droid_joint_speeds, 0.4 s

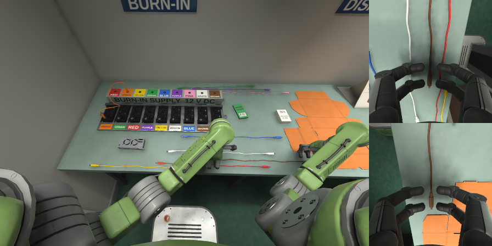R joints 52 16 24 73 60 -147 7, 373 -573 18, 0 1 -100, 100 0 0, 21, tips 18 -19 131, 18 18 131, -18 18 130, -18 -19 130. L joints -47 -12 68 48 48 -131 95, 374 -121 18, 0 0 -100, -100 0 0, 20, tips 19 18 131, 18 -18 130, -18 -18 130, -18 18 130. Torso joints 673. Base. Camera 105 -1 709, 57 1 -82, 2 -100 0

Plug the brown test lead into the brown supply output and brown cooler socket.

[0.01, 0.04, -0.05, -0.02, -0.05, 0.06, -0.06, 0.83, 0.000, 0.000, 0.000, 0.000, 0.000, 0.000, 0.000, 0.000, 0.000, 0.000, 0.000, 0.000, 0.01, -0.01, -0.02, 0.01, -0.02, 0.03, -0.03, 0.84, 0.000, 0.000, 0.000, 0.000, 0.000, 0.000, 0.000, 0.000, 0.000, 0.000, 0.000, 0.000, 0.000, 0.000, 0.000, 0.000]
